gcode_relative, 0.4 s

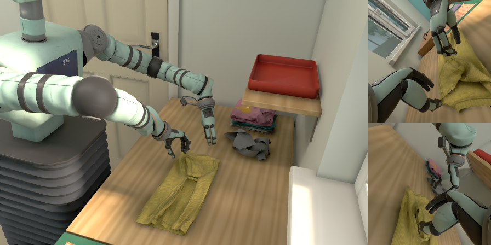R 463 92 84, 17 3 -99, 56 82 12, 29, tips 12 18 104, 18 60 105, 3 60 105. L 545 197 89, 15 -7 -99, -48 87 -13, 29, tips 12 -19 105, 18 -60 106, 3 -61 106. Base. Camera 726 -720 723, -25 82 -52, 95 30 2

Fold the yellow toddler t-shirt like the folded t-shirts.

T1 G91 G1 X-4.4 Y58.1 Z-17.1 A-3.6 B0.6 C13.4 S31.3
T2 G91 G1 X14.3 Y1.5 Z-20.1 A1.4 B-0.4 C-14.0 S30.3
